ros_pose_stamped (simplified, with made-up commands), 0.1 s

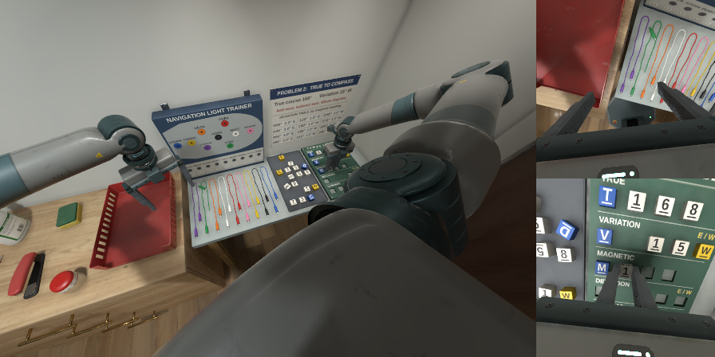R 323 -680 31, 1 -1 -100, -41 -91 0, 25. L 560 -21 222, 0 0 -100, 0 -100 0, 128. Base. Camera 109 -53 750, 43 -39 -81, -67 -74 0
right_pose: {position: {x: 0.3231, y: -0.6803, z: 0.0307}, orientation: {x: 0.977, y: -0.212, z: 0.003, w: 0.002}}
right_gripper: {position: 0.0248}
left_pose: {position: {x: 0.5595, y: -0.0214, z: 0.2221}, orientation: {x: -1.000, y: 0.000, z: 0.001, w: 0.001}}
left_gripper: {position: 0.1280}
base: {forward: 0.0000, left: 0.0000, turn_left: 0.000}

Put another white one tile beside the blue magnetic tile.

right_pose: {position: {x: 0.3225, y: -0.6799, z: 0.0298}, orientation: {x: 0.977, y: -0.212, z: 0.003, w: 0.002}}
right_gripper: {position: 0.0398}
left_pose: {position: {x: 0.5596, y: -0.0214, z: 0.2221}, orientation: {x: -1.000, y: 0.000, z: 0.000, w: 0.001}}
base: {forward: 0.0001, left: 0.0001, turn_left: 0.001}
